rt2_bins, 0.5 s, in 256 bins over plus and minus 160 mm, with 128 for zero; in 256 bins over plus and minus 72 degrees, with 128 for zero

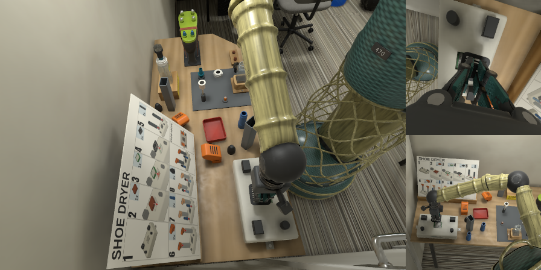R 700 217 135, 1 1 -100, 94 -35 1, 11. Base. Camera 878 317 754, -13 -49 -86, -93 36 -7

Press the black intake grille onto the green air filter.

0 116 134 114 128 127 134 252 128 128 128
